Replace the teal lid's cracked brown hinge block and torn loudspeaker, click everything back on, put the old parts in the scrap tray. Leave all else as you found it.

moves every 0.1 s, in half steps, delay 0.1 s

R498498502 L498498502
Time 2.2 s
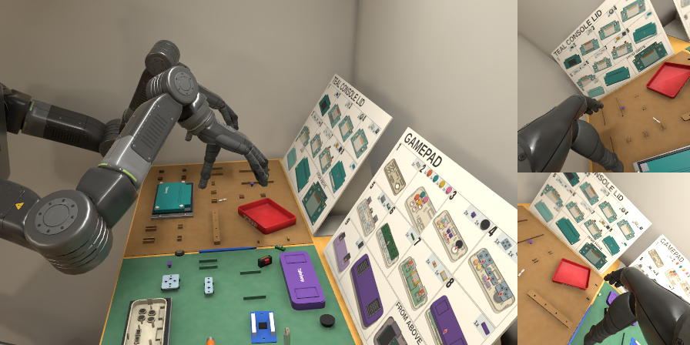C524 R483599461500600500597500525096t515488623i521606624m504606625r487607622l472604602e429586391 L466599530500600500403500475096t515512623i521394624m504394625r487393622l472396602e399610551

B501496501
B502487505
B504474510
B506462514
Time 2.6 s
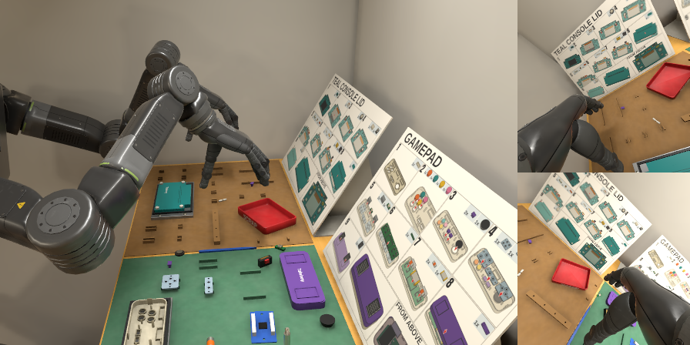C524 R484599460500600500597500526096t515488623i521606624m504606625r487607622l472604602e430587389 L467599530500600500403500474096t515512623i521394624m504394625r487393622l472396602e400610549

B508452516
B508446519
B509442521
B509443520
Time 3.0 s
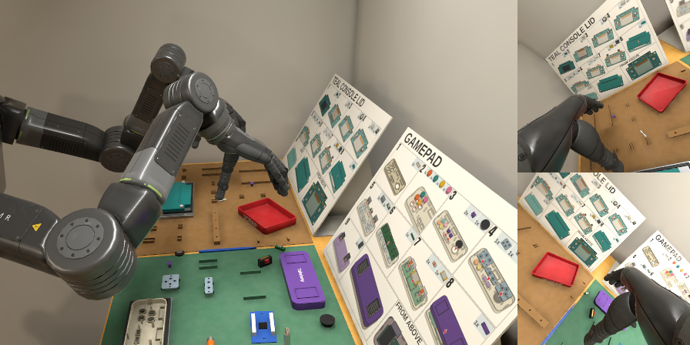C524 R493599448500600500595500530096t515488623i521606624m504606625r487607622l472604602e442587377 L473599516500600500405500470096t515512623i521394624m504394625r487393622l472396602e404610535

B509447518
B508454516
B506464513
B503476509
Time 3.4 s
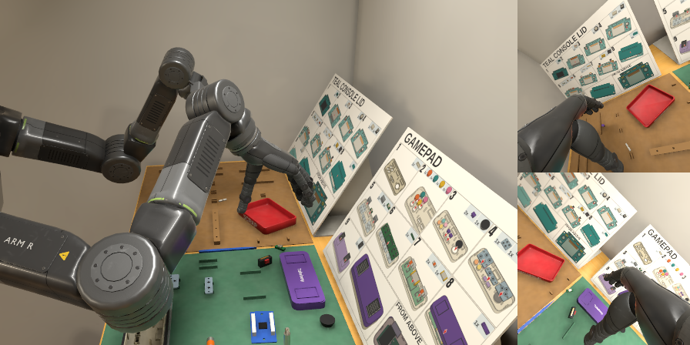C524 R503599437500600500594500535096t515488623i521606624m504606625r487607622l472604602e456586363 L479599505500600500406500465096t515512623i521394624m504394625r487393622l472396602e410610518

hold
hold
hold
hold
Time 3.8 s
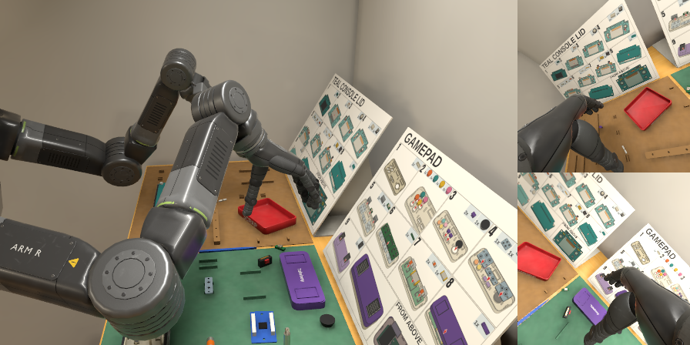C524 R505599435500600500593500536096t515488623i521606624m504606625r487607622l472604602e460586359 L480599502500600500407500464096t515512623i521394624m504394625r487393622l472396602e411610514

hold
hold
hold
hold
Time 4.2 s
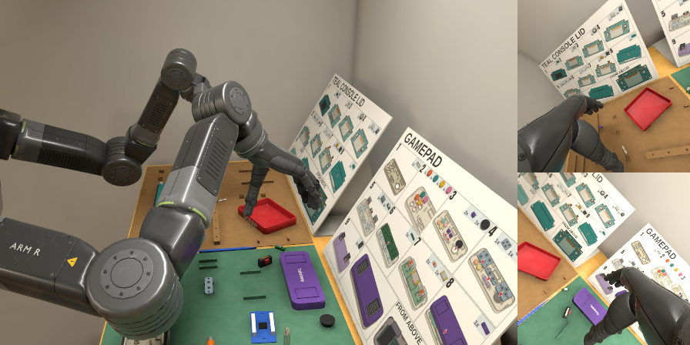C524 R505599434500600500593500536096t515488623i521606624m504606625r487607622l472604602e460587359 L480599502500600500407500464096t515512623i521394624m504394625r487393622l472396602e411610514

hold
R498492501 L498494501
R496482499e495474494 L496482499e498486493
R496464499501500498500e490448491 L496464499501500498500e495468488
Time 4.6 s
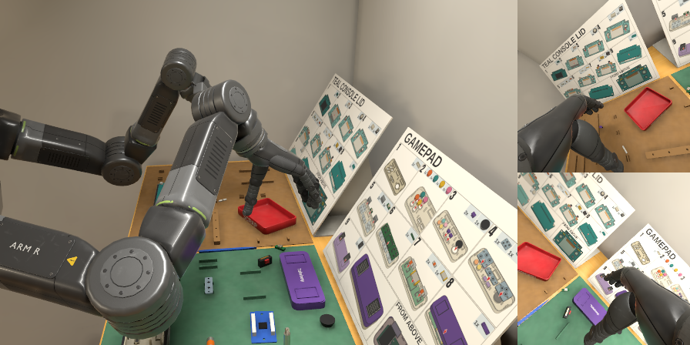C524 R505599435500600500593500536096t515488623i521606624m504606625r487607622l472604602e460586359 L480599502500600500407500464096t515512623i521394624m504394625r487393622l472396602e411610514

R496446499e486428490 L494448500e492452485
R494438500e488426497 L494440500e492442485
R495440503e488428499 L498440501e493440488
R497448503e490436499 L499448502e493444490
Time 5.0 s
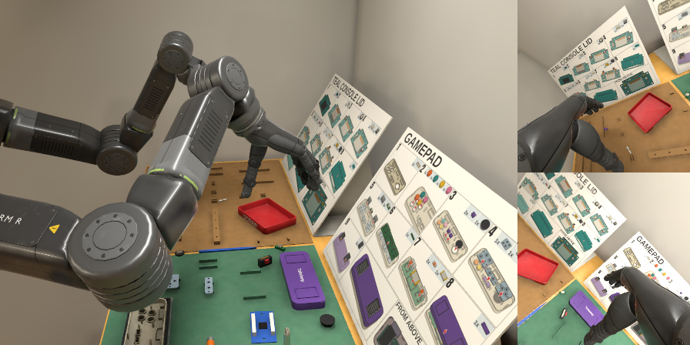C524 R505588434501600500593499536096t515488623i521606624m504606625r487607622l472604602e458574357 L480588501501600500407501464096t515512623i521394624m504394625r487393622l472396602e410602511

R499454502e490442499 L499456502e490450491
R499454502e490444499 L498456501e490452491
R498454501e492444500 L498454501e490452491
R498452501e492444500 L498452501e493450490
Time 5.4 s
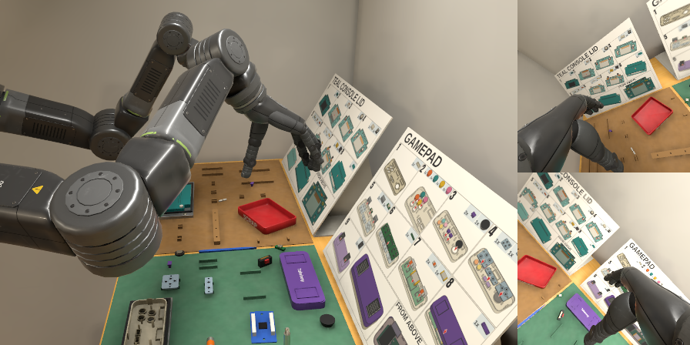C524 R505580434500600500593500536096t515488623i521606624m504606625r487607622l472604602e456562357 L480579502500600500407500464096t515512623i521394624m504394625r487393622l472396602e408591509

R498454501e492444500 L497454503e493450490
R499456502e494444500 L498456501e493452490
R499464502e494448500 L499464502e492458491
R498476501499500502500e494460498 L499478502499500502500e494470492
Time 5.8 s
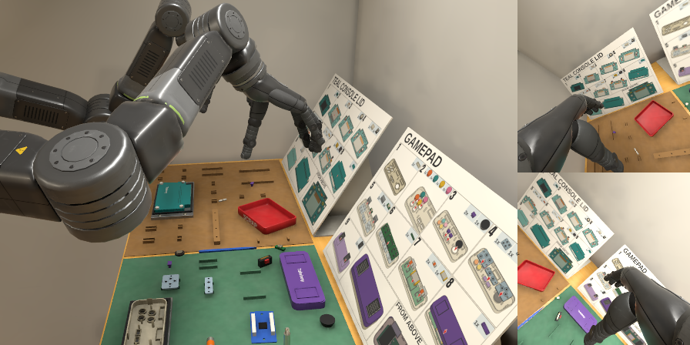C524 R505572434500600500593500536096t515488623i521606624m504606625r487607622l472604602e454551356 L480572502500600500407500464096t515512623i521394624m504394625r487393622l472396602e407581507

Re498478499 Le496488493
hold
hold
R498494501
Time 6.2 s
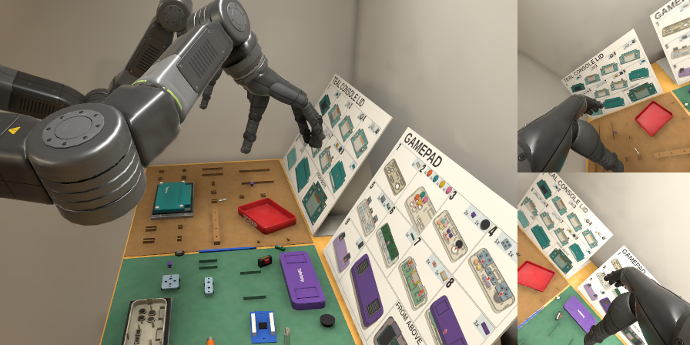C524 R505570435499600500593501536096t515488623i521606624m504606625r487607622l472604602e453546356 L480570502499600500407499464096t515512623i521394624m504394625r487393622l472396602e406578506

hold
E501501
E513509
E537526
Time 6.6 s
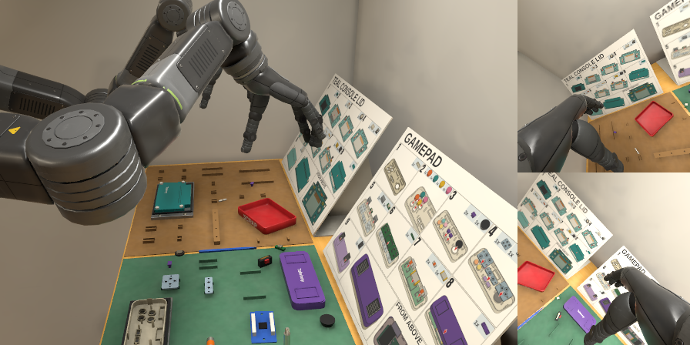C524 R505569435499600500593501536096t515488623i521606624m504606625r487607622l472604602e454546356 L480569502499600500407499464096t515512623i521394624m504394625r487393622l472396602e406578506

E561543
E570549
E555539
hold
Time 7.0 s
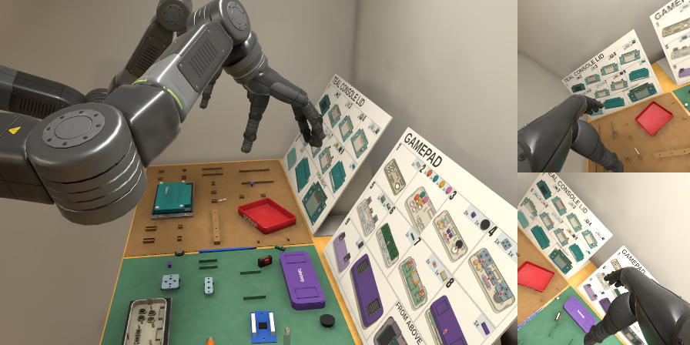C524 R505569435499600500593500536096t515488623i521606624m504606625r487607622l472604602e454546356 L480569502499600500407499464096t515512623i521394624m504394625r487393622l472396602e406578506

hold
hold
hold
hold
hold
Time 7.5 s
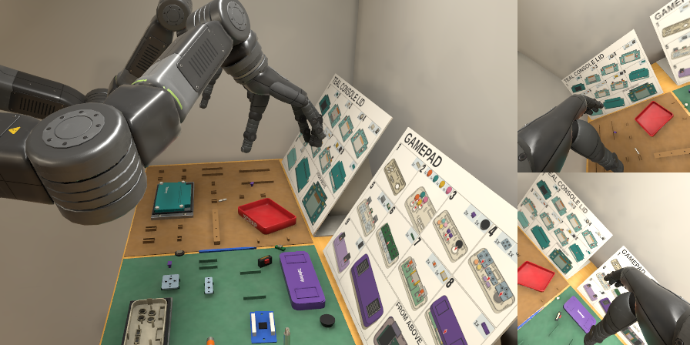C524 R505569435499600500593500536096t515488623i521606624m504606625r487607622l472604602e454546356 L480569502499600500407499464096t515512623i521394624m504394625r487393622l472396602e406578506

hold
Lt509495502i500496498m500499500
Lt540471500i501488494m500489498r500496499l500499499
Lt559440485i504472483m500473493r498485494l497496497
Lt549415465i505464474m500465486r497476489l493488491
Lt508411452i505470476m500469483r496473484l489482485
